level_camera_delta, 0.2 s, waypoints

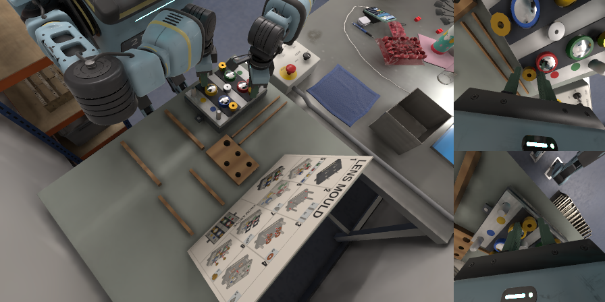R -38 629 531, 3 100 2, -19 -1 98, 34. L 125 629 493, 0 100 -1, -9 1 100, 34. Base. Camera 712, 6 92 39, 100 -6 0

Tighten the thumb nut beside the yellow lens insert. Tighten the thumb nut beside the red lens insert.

R500501499498397499500 L500499500500397500500 B500500500
